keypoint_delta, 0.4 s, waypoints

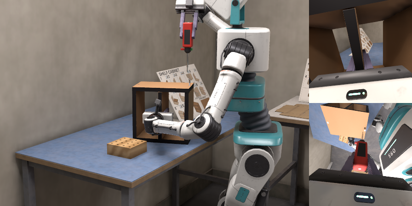R 144 127 2026, -12 87 -48, 97 0 -24, 42. L 46 478 2078, 22 -1 98, 98 0 -22, 18. Base. Camera 605, 0 21 98, 100 0 0

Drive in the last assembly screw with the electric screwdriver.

R509510498512501497493501502 L500500500483501504518501496 B500500500
